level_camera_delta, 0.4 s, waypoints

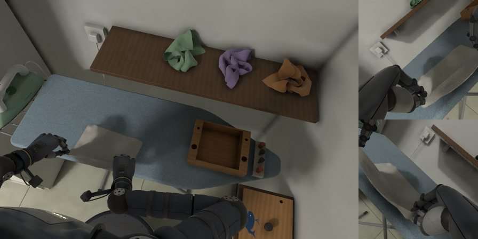R -159 897 266, -7 97 25, -8 -25 96, 0, tips 15 46 121, 24 57 125, 6 56 124, -10 43 56, -22 42 51. L -366 861 313, 18 96 20, -48 26 -84, 0, tips 14 -40 125, 24 -49 125, 5 -49 125, -10 -43 56, -22 -42 51. Base. Camera 1833, 6 88 47, 100 -7 0

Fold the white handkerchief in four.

R499504497501501501500t503519491i497487495m500488494r500500500l500500500 L499504497500501501500t505468485i495514494m500514492r500500500l501501501 B500500500
